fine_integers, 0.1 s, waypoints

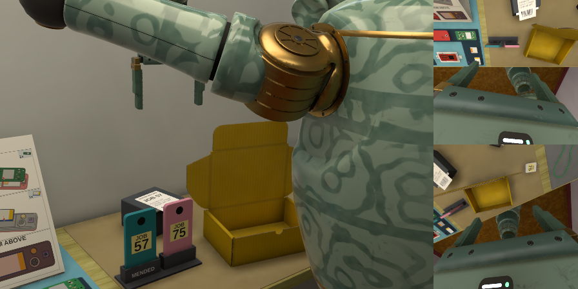R 431 -68 348, 0 0 -100, 0 -100 0, 110. L 382 278 376, 0 0 -100, 0 -100 0, 110. Base. Camera -493 585 577, 86 -41 -30, -41 -91 4
43135,-6835,34839,31377,7,-64,11000,38219,27834,37597,31369,6,-65,11000,0,0,0

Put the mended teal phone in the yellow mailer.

42911,-7166,34862,31414,3,-16,11000,38138,27500,37683,31407,15,-4,11000,-300,-3347,769
